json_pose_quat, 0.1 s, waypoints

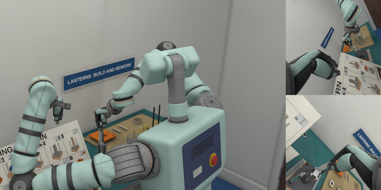R 451 -39 190, 8 -1 -100, 99 -7 8, 0, tips 13 35 104, 14 45 105, 5 37 55. L 426 200 324, 10 -14 -99, -58 80 -17, 9, tips 13 -29 105, 18 -50 105, 4 -50 106. Base. Camera -573 1013 957, 57 -73 -39, -78 -63 5
{"right": {"position": [0.451, -0.039, 0.190], "rotation": [0.030, 0.731, 0.681, 0.027], "gripper": 0.000, "thumb": [0.013, 0.035, 0.104], "index": [0.014, 0.045, 0.105], "middle": [0.005, 0.037, 0.055]}, "left": {"position": [0.426, 0.200, 0.324], "rotation": [0.027, -0.307, 0.948, -0.082], "gripper": 0.009, "thumb": [0.013, -0.029, 0.105], "index": [0.018, -0.050, 0.105], "middle": [0.004, -0.050, 0.106]}, "base": [0.000, 0.000, 0.000]}

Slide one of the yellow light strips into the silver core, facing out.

{"right": {"position": [0.451, -0.038, 0.189], "rotation": [0.032, 0.731, 0.681, 0.024], "thumb": [0.013, 0.041, 0.102], "index": [0.015, 0.040, 0.103], "middle": [0.005, 0.037, 0.054]}, "left": {"rotation": [0.027, -0.307, 0.948, -0.081], "gripper": 0.008, "thumb": [0.013, -0.028, 0.105], "index": [0.018, -0.051, 0.106]}}
